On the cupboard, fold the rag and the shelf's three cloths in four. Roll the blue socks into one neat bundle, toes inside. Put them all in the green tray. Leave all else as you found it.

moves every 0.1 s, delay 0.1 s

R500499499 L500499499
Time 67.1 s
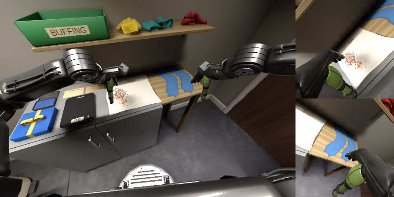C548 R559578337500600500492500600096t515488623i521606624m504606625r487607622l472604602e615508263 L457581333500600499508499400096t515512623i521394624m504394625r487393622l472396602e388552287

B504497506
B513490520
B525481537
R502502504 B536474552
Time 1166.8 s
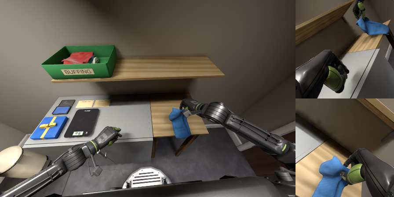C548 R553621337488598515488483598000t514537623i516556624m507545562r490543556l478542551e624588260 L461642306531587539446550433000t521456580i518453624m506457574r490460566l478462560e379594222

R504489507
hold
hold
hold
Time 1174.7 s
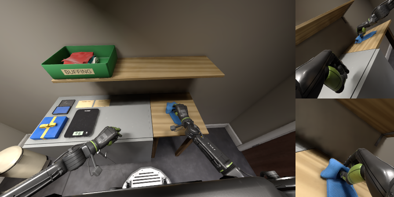C548 R551649361485571568495430572000t515538623i516556624m507545563r490543556l478542551e595621244 L461642306531587539446550433000t521456580i518453624m506457574r490460566l478462560e379594222

R500499504496500500500
R500499506493500499500
R500500507491501499500
R500501508490501499500
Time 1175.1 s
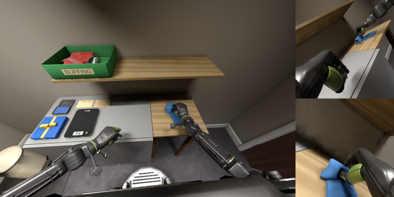C548 R550649363485576563495435576000t515538623i516556624m507545562r490543556l478542551e600618250 L461642306531587539446550433000t521456580i518453624m506457574r490460566l478462560e379594222

R500501509489500499500
R500500510488500499500
R500500511488500499500
R500501511487500498500
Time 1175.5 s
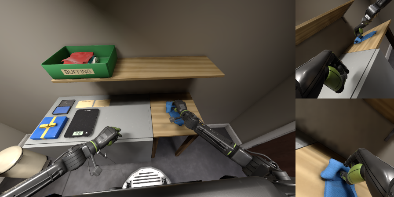C548 R550650367487585550495449586000t515538623i516556624m507545562r490543556l478542551e606610262 L461642306531587539446550433000t521456580i518453624m506457574r490460566l478462560e379594222

R499501511487500498500
R499500510488500499500
R500500509489500499500
R500500509490500499500
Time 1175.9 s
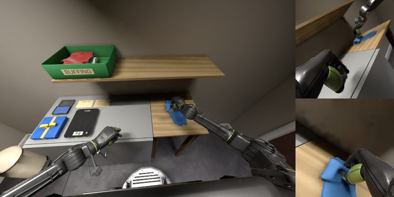C548 R550652371489593535494464593000t515538623i516556624m507545562r490543556l478542551e607603274 L461642306531587539446550432000t521456580i518453624m506457574r490460566l478462560e379594221

R499500508491500499500
R499500506493500499500
R500499504495500500500
R500499502497501500500
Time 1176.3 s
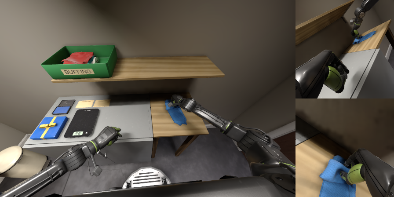C548 R550652374490597520493479598000t515537623i516556624m507545562r490543556l478542551e605600281 L461642306531587539446550432000t521456580i518453624m506457574r490460566l478462560e379594221

hold
R500499499499500500500
hold
hold
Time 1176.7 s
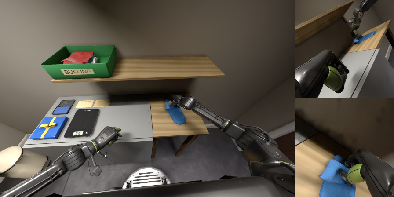C548 R550652375490598517494483598000t515537623i516556624m507545562r490543556l478542551e604599283 L461642306531587539446550432000t521456580i518453624m506457574r490460566l478462560e379594221

L504499501500501500500
L509499502500502500500
L516499505501504499500
L523499507501505499500
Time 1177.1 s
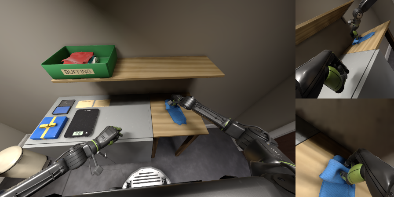C548 R550652375490598517494483598000t515537623i516556624m507545562r490543556l478542551e604599283 L463642306532587538445550433000t521456580i518453624m506457574r490460566l478462560e379595223

L530499509501507499500
L534499512502508499500
L539498514502509498500
L542498514502510498500
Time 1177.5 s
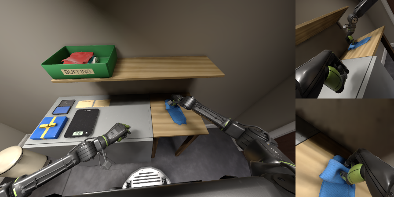C548 R550652375490598517494483598000t515537623i516556624m507545562r490543556l478542551e604599283 L475643311537585537440552440000t521456580i518453624m506457574r490460566l478462560e383601235

L545498515502510498500
L546499516502510498500
L547499517502511498500
L546499517502510497500
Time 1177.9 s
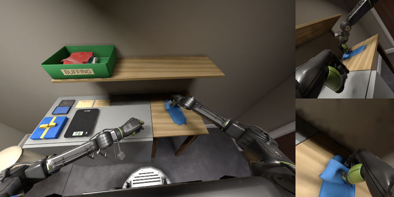C548 R550652375490598517494483598000t515537623i516556624m507545562r490543556l478542551e604599283 L495643318545583533433556451000t521456580i518453624m506457574r490460566l478462560e392606254

L544498516502509497500
L542498515502509498500
L538499515502509498500
L535499515501507498500
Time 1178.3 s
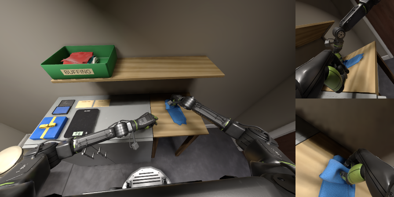C548 R550652374490598517494483598000t515537623i516556624m507545562r490543556l478542551e604599283 L515643325553580528429560463000t521456580i518453624m506457574r490460566l478462560e405606274

L533500515501506498500
L532502514501506498500
L531504515501506497500
L531506516501506497500
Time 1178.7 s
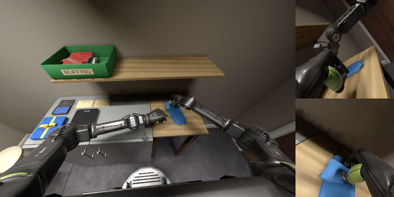C548 R550652374490598517494483598000t515537623i516556624m507545562r490543556l478542551e604599282 L531644332558578523427562471000t521456580i518453624m506457574r490460566l478462560e418601288

L529508516501505497500
L526508513501504498500
L520508509501503499500
L513507506501502499500
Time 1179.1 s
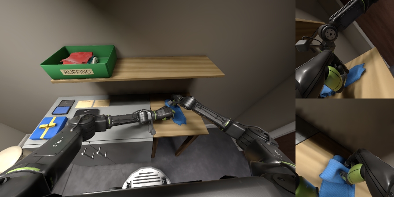C548 R550652374490598517494483598000t515537623i516556624m507545562r490543556l478542551e604599282 L544648339563575519428566478000t521456580i518453624m506457574r490460566l478462560e435596297

L507508502
R499499499 L503509500
L501509499
L501508499
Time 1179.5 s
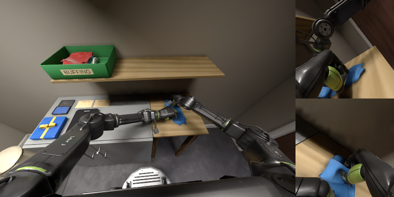C548 R549652374490598517494483598000t515537623i516556624m507545562r490543556l478542551e603599282 L549652341564575518428567480000t521456580i518453624m506457574r490460566l478462560e443596297

L501506499
L500503499
L500501499
hold
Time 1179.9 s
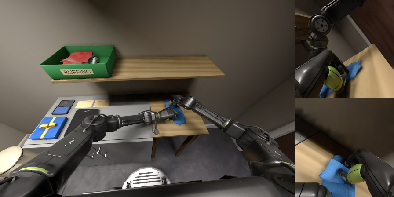C548 R550652374490598517494483598000t515537623i516556624m507545562r490543556l478542551e604599282 L549655341564575518428567480000t521456580i518453624m506457574r490460566l478462560e445598296

hold
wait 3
L498498498
hold
hold
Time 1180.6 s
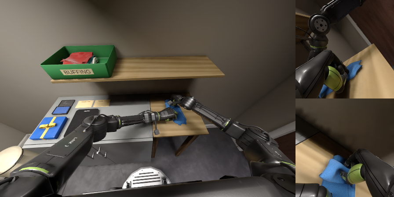C548 R550652374490598517494483598000t515537623i516556624m507545562r490543556l478542551e604599282 L549655341564575518428567479000t521456580i518453624m506457574r490460566l478462560e445598296

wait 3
L499500499
hold
L499500498
hold
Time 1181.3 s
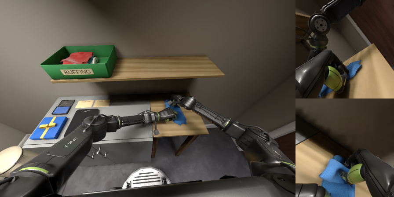C548 R550652374490598517494483598000t515537623i516556624m507545562r490543556l478542551e604599282 L549655341564575518428567479000t521456580i518453624m506457574r490460566l478462560e445598296

L499500499
hold
L500500499
L499500499
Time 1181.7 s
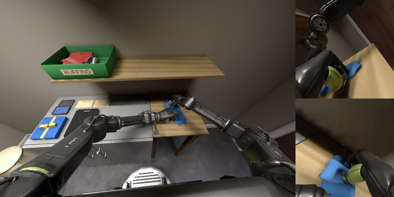C548 R550652374490598517494483598000t515537623i516556624m507545562r490543556l478542551e604599282 L549656341564575518428567479000t521456580i518453624m506457574r490460566l478462560e445598296

L499500499
L499500499
L499500499
L499500499
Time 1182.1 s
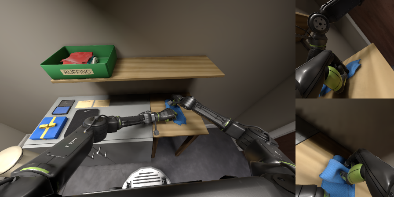C548 R550652374490598517494483598000t515537623i516556624m507545562r490543556l478542551e604599282 L549656341564575518428567479000t521456580i518453624m506457574r490460566l478462560e446599296

hold
L499500498
L499500499
L499500499
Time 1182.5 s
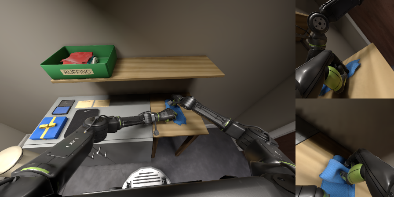C548 R550652374490598517494483598000t515537623i516556624m507545562r490543556l478542551e604599282 L549657341564575518428567479000t521456580i518453624m506457574r490460566l478462560e446599296

L499500499
L499501499
hold
L499500499
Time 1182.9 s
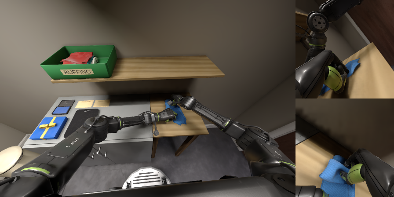C548 R550652374490598517494483598000t515537623i516556624m507545562r490543556l478542551e604599282 L549658341564575518428567479000t521456580i518453624m506457574r490460566l478462560e446599296

L499500499
L499501499i499498501
L499499499
hold
hold
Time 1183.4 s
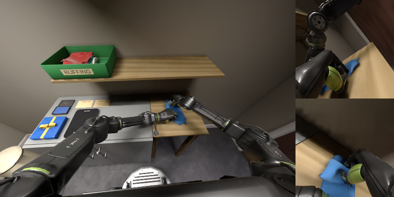C548 R550652374490598517494483598000t515537623i516556624m507545562r490543556l478542551e604599282 L549658341564575518428567479000t521456580i517451625m506457574r490460566l478462560e447599296

hold
Li500501500
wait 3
L499500498
hold
L499500497
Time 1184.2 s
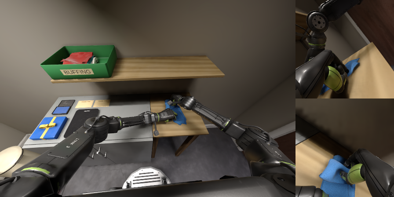C548 R549652374490598517494483598000t515537623i516556624m507545562r490543556l478542551e604599282 L549658341564575518428567479000t521456580i517452625m506457574r490460566l478462560e447599295

L500500494i500501500
L500500492
L500500490
L500500488
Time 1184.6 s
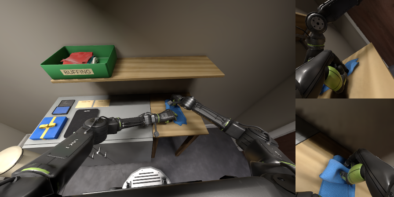C548 R550652374490598517494483598000t515537623i516556624m507545562r490543556l478542551e604599282 L549658339564575518428567479000t521456580i517451625m506457574r490460566l478462560e446600295

L500500487i500503499
L500500486
L500500485
L501500485i500504499
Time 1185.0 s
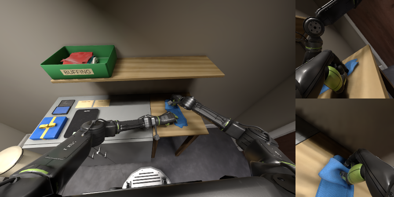C548 R550652374490598517494483598000t515537623i516556624m507545562r490543556l478542551e604599282 L549658334564575518428567479000t521456580i517450625m506457574r490460566l478462560e443603293

L500500487i501504499
L500500488i501504499
L500500488
L500500489i500504499
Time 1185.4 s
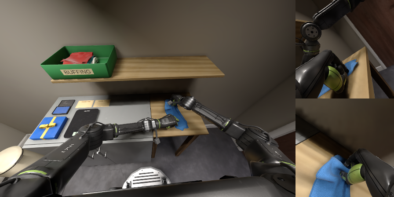C548 R550652374490598517494483598000t515537623i516556624m507545562r490543556l478542551e604599282 L550658329564575519428567479000t521456580i517452625m506457574r490460566l478462560e440606290

L499501492
L500501494
hold
hold
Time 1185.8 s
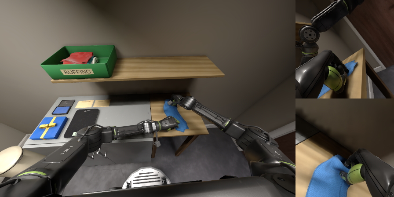C548 R550652374490598517494483598000t515537623i516556624m507545562r490543556l478542551e604599282 L550658326564575519428567480000t521456580i517452625m506457574r490460566l478462560e439607288

hold
R499499499498500499500
R499499499496500499500
R499500500493500499500
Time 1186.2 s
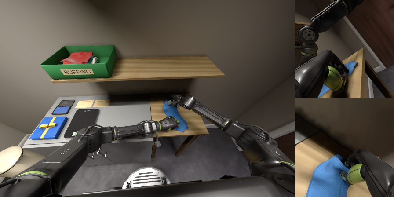C548 R550653374491599514494485599000t515537623i516556624m507545562r490543556l478542551e603599283 L550658326564575519428567480000t521456580i517452625m506457574r490460566l478462560e439607288

R499500501490500498500
R499501500489500497500
R499501499490500497500
R500500500492500498500
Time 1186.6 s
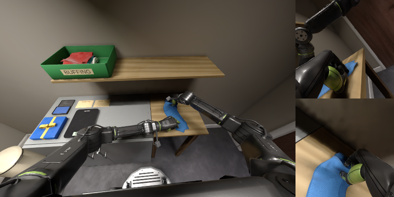C548 R549654374494600500494500600000t515537623i516556624m507545562r490543556l478542551e601596288 L550658326564575519428567480000t521456580i517452625m506457574r490460566l478462560e439607288

R499499500494499499500
hold
hold
R500500498
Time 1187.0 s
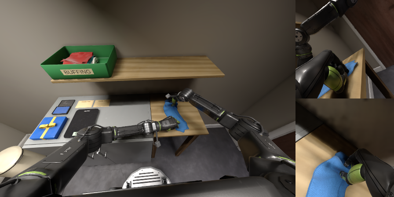C548 R549654374495600493493507599000t515537623i516556624m507545562r490543556l478542551e599595291 L550658326564575519428567480000t521456580i517452625m506457574r490460566l478462560e439607288

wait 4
R499499499
hold
hold
hold
R499500499
hold
R499500499
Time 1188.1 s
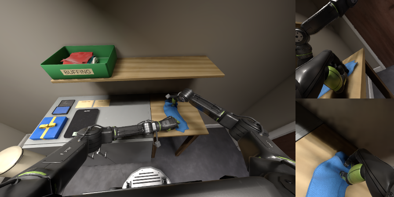C548 R549654374495600493493507599000t515537623i516556624m507545562r490543556l478542551e599595291 L550658326564575519428567480000t521456580i517452625m506457574r490460566l478462560e439607288

R499500499
R499501499
hold
R499500499
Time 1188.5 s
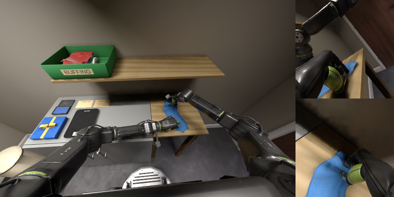C548 R549655374495600493493507599000t515537623i516556624m507545562r490543556l478542551e599596291 L550658326564575519428567480000t521456580i517452625m506457574r490460566l478462560e439607288

R499501498
hold
R499498499 L499499499i501504498
hold
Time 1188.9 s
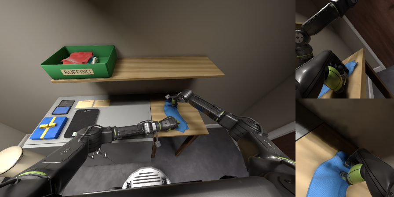C548 R549655374495600493493507599000t515537623i516556624m507545562r490543556l478542551e599596291 L550658326564575519428567480000t521456580i517452625m506457574r490460566l478462560e439607288

hold
Li501506498
Li501508497
hold
Li501505497
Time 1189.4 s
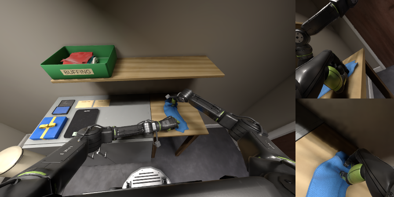C548 R549655374495600493493507599000t515537623i516556624m507545562r490543556l478542551e598596291 L550658326564575518428567480000t521456580i518455624m506457574r490460566l478462560e439607288

hold
Li501506498
Li501507498
R499500499500501499500t501507498i501494498m500500501r500500501
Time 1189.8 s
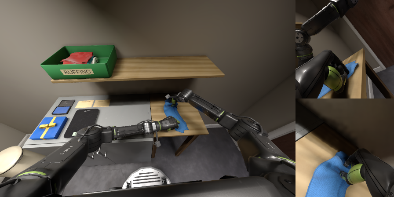C548 R549655374495600493493507599000t515537623i516556624m507545562r490543556l478542551e598596291 L550657326564575518428567480000t521456580i518457623m506457574r490460566l478462560e439607288

R499500500t500502500i500499500m500500504r500500503l500499501 Li501505497
Rt500492501i499509501m500498509r500498507l501498505
R498500500i499509501m500499506r500497508l501498508 Li501504498
R498500501t500487501i499514501r500498506 L499501499i500501499
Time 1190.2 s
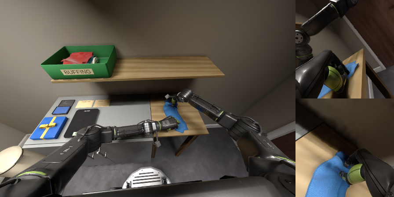C548 R549655374496600493494507600001t515535624i516558624m507544567r490542559l478540553e598596291 L550657326564574518428567480000t521456580i518458622m506457574r490460566l478462560e439607289

R499499502t500492500i499510501m500500502 Li500502499
R499499502t500491500i499513501r500500501
R499499503499500500500t500499500i499508501m500500502r500500501
R500499504498500500500t500496500i499512500m500500502 Li501503498
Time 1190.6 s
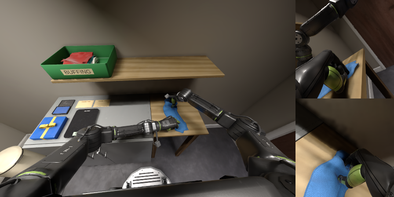C548 R549655375496600493494507600017t515524624i515569625m507544571r490540565l479539559e597596292 L550657326564575518428567480000t521456580i518457622m506457574r490460566l478462560e439607289

R500499504498500499500t500499500i500508500 Li501504498
R499499505497500499500t500495500i500511499m500500502
R498499505497500500500i500507500 Li500505498
R499499505498500500500t500494500i500509500
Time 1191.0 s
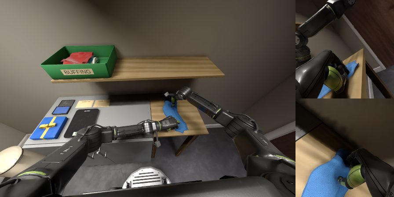C548 R549654377496599489493510599026t515520624i515579625m507543574r490540566l479539559e595595294 L550657326564575518428567480000t521456580i519458622m506457574r490460566l478462560e439607289

R500499505498500500500i500506500 Li501505498
R499499505497500499500t500495500i501507500
R499499505497500499500
R499500504t501495500i501507500
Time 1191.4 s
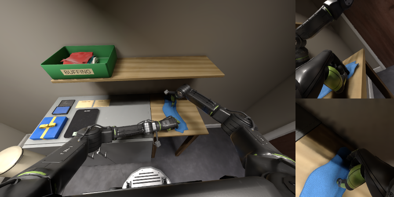C548 R549654379496599486493514599035t515514624i515585625m507544574r490540566l479539559e592594297 L550657326564574518428567480000t521456580i518459622m506457574r490460566l478462560e439607289

R499500503498500500500t500497500i500505500
R499500502t500495500i500508499
R500500502t500497500
Ri500508500 Li501504498
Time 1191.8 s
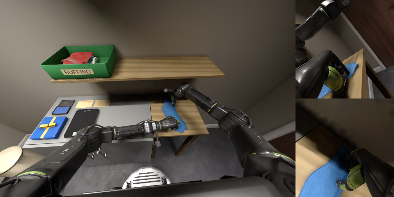C548 R548654381496599483493516598041t515509624i515587625m507544574r490540566l479539559e590593299 L550657326564574518428567480000t521456580i518459622m506457574r490460566l478462560e439607289

hold
Li500503498
Ri500505500
hold
Ri499504499
Ri499504499 L498501499i501504498
Ri499504499 L497501499
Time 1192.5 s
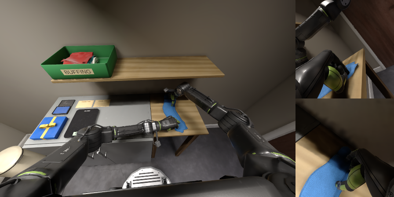C548 R549654382496599483493516598044t515507624i515589625m507544574r490540566l479539559e590593299 L550657326564575518428567480000t521456580i518458622m506457574r490460566l478462560e439607289

Ri500503500 L496501499i501505498
L494501500500501500500
Ri500503500 L491501500i501506497
L489501500500501500500i501506497
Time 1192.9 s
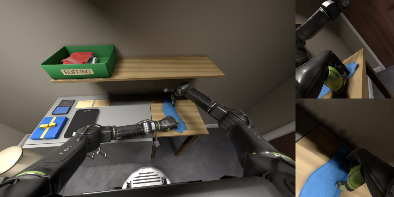C548 R548654382496599483493516598044t515507624i515588625m507544574r490540566l479539559e590593299 L549657326564574518428567480000t521456580i519458622m506457574r490460566l478462560e438607289

Ri500502500 L488502500i500507497
L488502500500502500500i499506497
L487502500
L486502501500501501500i501506497
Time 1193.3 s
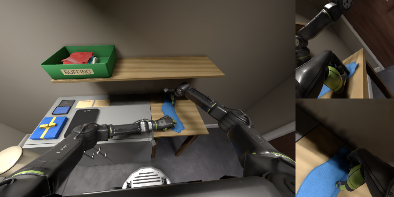C548 R549654382496599483493516598044t515507624i515588625m507544574r490540566l479539559e590593299 L545657326565574517428567481000t521456580i519459622m506457574r490460566l478462560e434605290

Ri500502500 L486502500500502501500i500503498
Ri499501500 L486502501
L487502501500501500500i500503498
L488502500500501500500
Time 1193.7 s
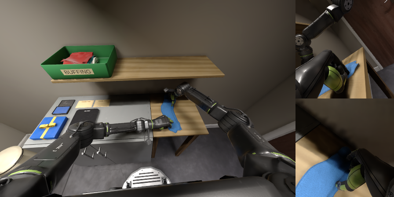C548 R549654382496599483493516598043t515507624i515588625m507544574r490540566l479539559e590593299 L539657327565574515428567483000t521456580i518458622m506457574r490460566l478462560e430602291

R500501499 L489502500500501500500
Ri500501500 L491502500500501501500i501505498
L493502500500501501500i501506497
L495502500i501507497
